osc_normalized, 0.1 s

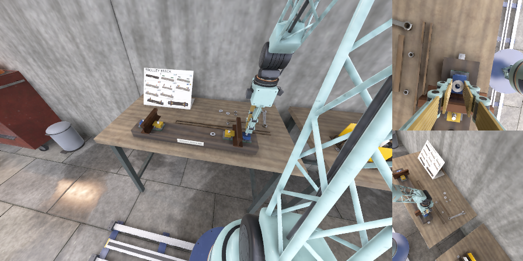R 466 -265 148, 1 -1 -100, -86 51 -2, 28. Base. Head -20 42. Camera 58 182 597, 70 -25 -66, -34 -94 0

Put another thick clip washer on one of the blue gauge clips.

[-0.001, 0.001, -0.004, 0.000, 0.000, 0.000, 1.00, 0.000, 0.000, 0.000, 0.000, 0.000]
